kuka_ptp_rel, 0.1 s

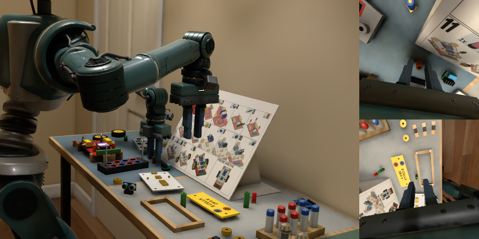R joints 117 102 -103 128 -86 104 -68, 280 -420 221, 0 0 -100, -100 -10 0, 19. L joints 75 19 -99 97 -106 78 -83, 403 27 23, 0 0 -100, 27 -96 0, 27. Torso joints 405. Base. Camera -273 -1329 471, 48 85 -20, 87 -48 5

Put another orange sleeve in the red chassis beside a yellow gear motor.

L: GRIP(0.0)
